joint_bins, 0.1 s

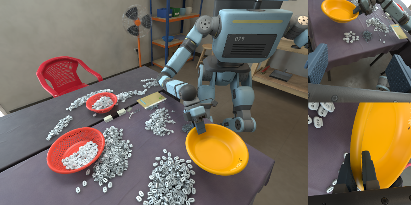R joints 29 36 -18 96 -129 71 -97, 693 -356 141, 58 34 -74, 67 32 67, 12. L joints 53 40 -42 116 -90 53 -10, 558 95 374, 24 -90 -35, -95 -30 10, 94. Torso joints 269. Camera 1162 -513 650, -79 -7 -61, -8 100 -1

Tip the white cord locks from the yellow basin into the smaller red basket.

131 123 122 123 127 126 122 1 128 128 128 128 128 128 128 255 127
